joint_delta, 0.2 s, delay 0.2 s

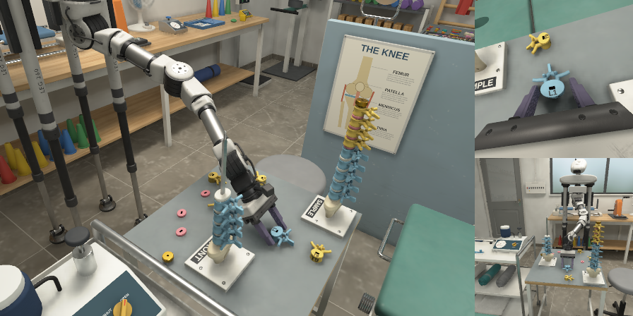R joints -16 75 104 43 126 35 -51, 1046 -70 738, 69 0 -73, -1 -100 -1, 60. Torso joints 649. Base. Camera 1281 -673 1407, -44 70 -56, 83 56 5

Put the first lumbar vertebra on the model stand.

R499501500501500501500478 B500500500
